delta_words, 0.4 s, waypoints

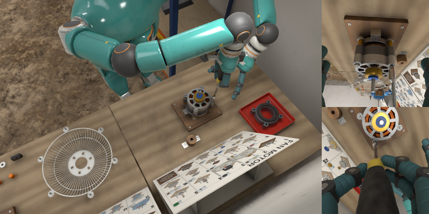R 186 675 461, 1 100 0, -2 0 100, 15, tips 0 -17 145, 12 15 146, -12 16 146. L 227 797 531, -50 82 -28, 49 -1 -87, 126, tips 0 75 146, 12 -74 147, -12 -74 147. Base. Camera 930, -2 88 47, 100 3 0

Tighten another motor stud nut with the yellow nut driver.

R left 2 up 1 away 4 ccw 51 close 15t500518492i500485494m500486495 L up 1t500501500i500501500m500501500 B500500500
